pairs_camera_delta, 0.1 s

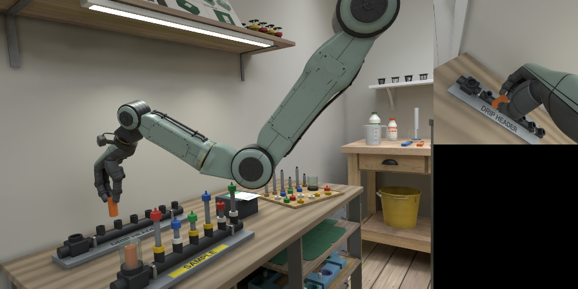R -308 151 919, 7 99 10, -77 -1 64, 17, tips 20 36 148, 31 72 150, 8 71 150, -14 51 67. Base. Camera 378, -6 -99 -10

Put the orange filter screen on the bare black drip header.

position x=-45 y=+6 z=-27 rotation rx=+0.0 ry=-0.1 rz=+0.5 grip=-15 thumb thumb_x=+1 thumb_y=+15 thumb_z=-4 index index_x=-1 index_y=-7 index_z=-3 middle middle_x=+0 middle_y=-7 middle_z=-3 ring ring_x=+0 ring_y=+0 ring_z=+0 | base forward=+0 left=+0 turn_left=+0.0
